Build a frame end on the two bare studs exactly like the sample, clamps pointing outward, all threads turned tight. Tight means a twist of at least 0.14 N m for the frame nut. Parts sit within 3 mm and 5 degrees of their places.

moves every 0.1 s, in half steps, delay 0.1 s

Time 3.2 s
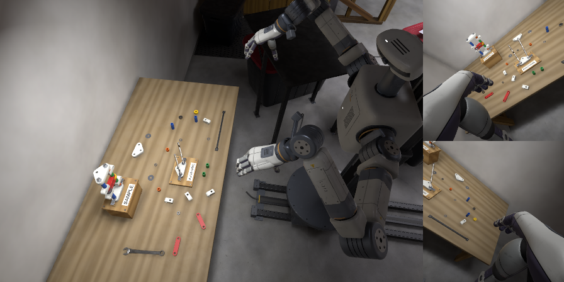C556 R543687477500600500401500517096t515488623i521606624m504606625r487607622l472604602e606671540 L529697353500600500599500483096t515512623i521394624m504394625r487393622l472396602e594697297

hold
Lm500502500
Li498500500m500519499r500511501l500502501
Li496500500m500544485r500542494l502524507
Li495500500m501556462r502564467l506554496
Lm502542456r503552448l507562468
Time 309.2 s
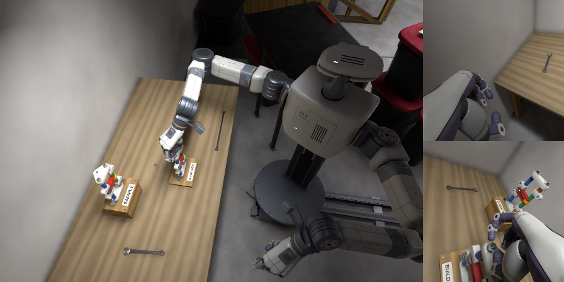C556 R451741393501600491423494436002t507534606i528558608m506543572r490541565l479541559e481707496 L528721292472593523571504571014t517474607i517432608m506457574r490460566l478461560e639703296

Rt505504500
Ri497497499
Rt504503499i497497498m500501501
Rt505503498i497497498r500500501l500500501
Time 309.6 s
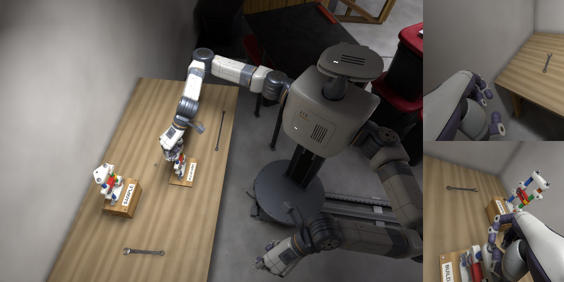C556 R451741393501600490423494436000t510536607i526556609m506543573r490541566l479541559e481707496 L528721292472593523571504571014t517474607i517432608m506457574r490460566l478461560e639703296

Rt505502498i496497498
Rt506503498i496497498
Rt506503498i496497498
Ri497497497
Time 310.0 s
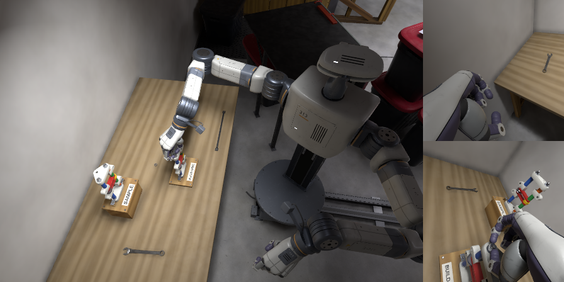C556 R451741393501600490423494436002t515534607i521558609m506544574r490541567l479541560e481707496 L528721292472593523571504571014t517474607i517432608m506457574r490460566l478461560e639703296

Rt504504498
Rt502499499i499501499
Rt501498499i499504499
Rt501497500i499505500
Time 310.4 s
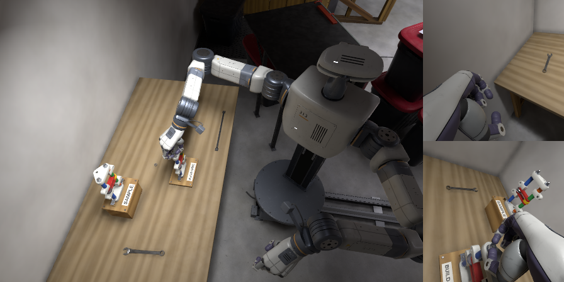C556 R451741393501600491423494436002t518534606i519558608m506544574r490541567l479541560e481707496 L528721292472593523571504571014t517474607i517432608m506457574r490460566l478461560e639703296

Rt498498500i502504500
Rt493499500i506501500
Rt489501500i509497500
Rt490502500i509496500
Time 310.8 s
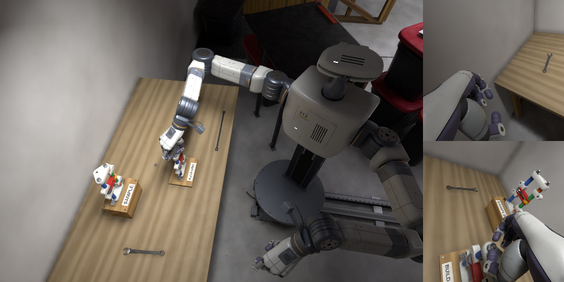C556 R451741393501600491423494436006t514532605i522563608m506544574r490541567l479541560e481707496 L528721292472593523571504571014t517474607i517432608m506457574r490460566l478461560e639703296

Rt495503500i505495500
Rt500505500i499494499
Rt504506500i496493499
Rt505505500i496495499
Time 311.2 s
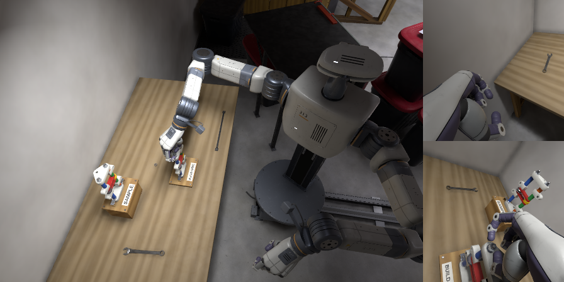C556 R451741393501600491423494436001t507535606i528558608m506544574r490541567l479541560e481707496 L528721292472593523571504571014t517474607i517432608m506457574r490460566l478461560e639703296

hold
Ri497497498
Rt505503498i497497498
Rt506502498i496498498
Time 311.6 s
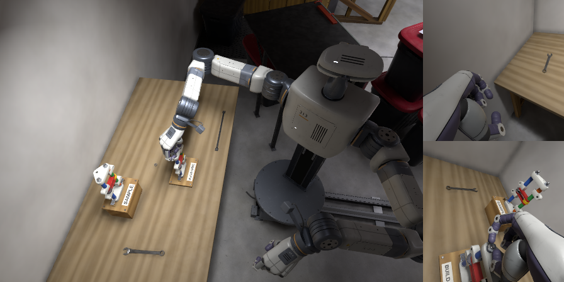C556 R451741393501600490423494436000t509536607i525556609m506544574r490541567l479541560e481707496 L528721293472593523571504571014t517474607i517432608m506457574r490460566l478461560e639703296

Rt507502498i496498498
Rt507503498i496497498
Ri496497498
Rt505504498
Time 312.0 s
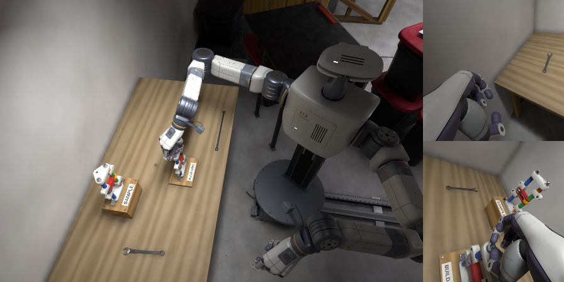C556 R451741393501600490423494436001t516535607i521558609m506544574r490541567l479541560e481707496 L528721293472593523571504571014t517474607i517432608m506457574r490460566l478461560e639703296

Rt502500499i498500499
Rt502499499i500502499
Rt501497499i499505499
Rt500497500i501504500
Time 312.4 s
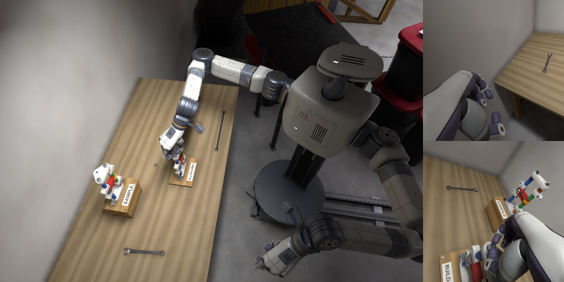C556 R451741393501600491423494436002t518534606i518559608m506544574r490541567l479541560e481707496 L528721292472593523571504571014t517474607i517432608m506457574r490460566l478461560e639703296

Rt495498500i504502500
Rt491501500i508499500
Rt489502500i509496500
Rt492503500i506496500
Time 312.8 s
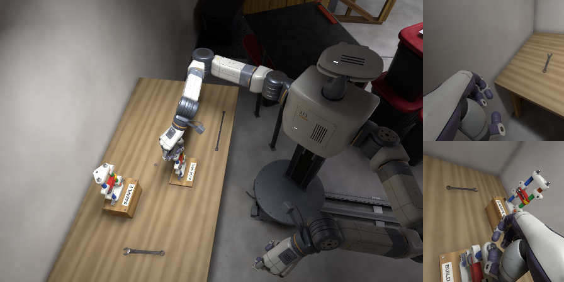C556 R451741393501600491423494436006t512532606i524562608m506544574r490541567l479541560e481707496 L528721292472593523571504571014t517474607i517432608m506457574r490460566l478461560e639703296

Rt498504500i502495500
Rt503506500i498494499
Rt505506499i496494499
hold
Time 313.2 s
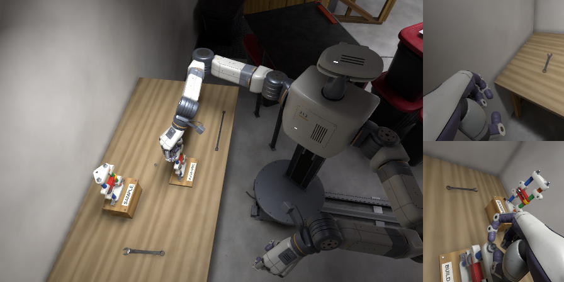C556 R451741393501600491423494436000t508537606i527555607m506544574r490541567l479541560e481707496 L528721293472593523571504571014t517474607i517432608m506457574r490460566l478461560e639703296

Rt504503499
Rt505502498i497497498
Rt506502498i497498498
Rt506502498i496498498
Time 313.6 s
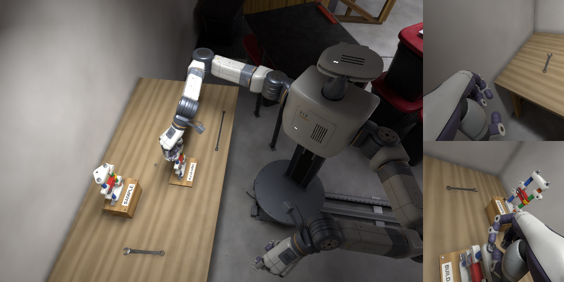C556 R451741393501600490423494436000t510536607i525556609m506544574r490541567l479541560e481707496 L528721293472593523571504571014t517474607i517432608m506457574r490460566l478461560e639703296

Rt506503498i496498498
Rt506503498i496497498
Ri497497498
Rt504503498
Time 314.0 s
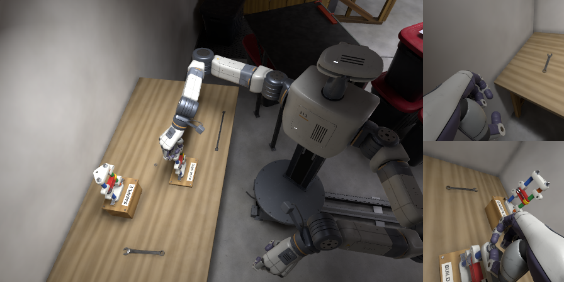C556 R451741393501600490423494436001t516535606i520558608m506544574r490541567l479541560e481707496 L528721292472593523571504571014t517474607i517432608m506457574r490460566l478461560e639703296

Rt502499500i499501500
Rt502498500i499504500
Rt501497500i500505500
Rt497498500i503504500
